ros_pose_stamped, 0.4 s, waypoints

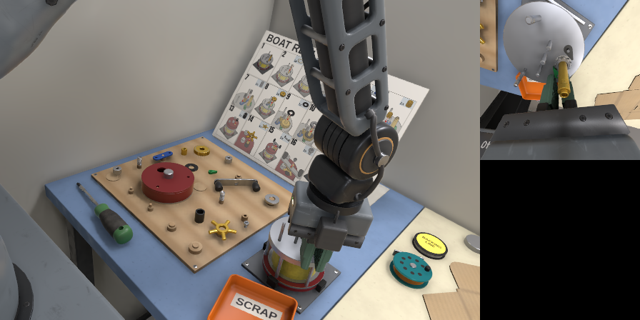R 452 -152 80, 0 0 -100, 57 -82 0, 9. Base. Camera 58 -277 455, 70 49 -52, 64 -75 15
pose: {position: {x: 0.4517, y: -0.1520, z: 0.0801}, orientation: {x: -0.954, y: -0.299, z: -0.002, w: 0.001}}
gripper: {position: 0.0092}
base: {forward: 0.0000, left: 0.0000, turn_left: 0.000}

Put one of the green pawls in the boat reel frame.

pose: {position: {x: 0.4516, y: -0.1520, z: 0.0799}, orientation: {x: -0.953, y: -0.303, z: -0.001, w: 0.001}}
gripper: {position: 0.0143}
base: {forward: 0.0002, left: 0.0000, turn_left: 0.000}
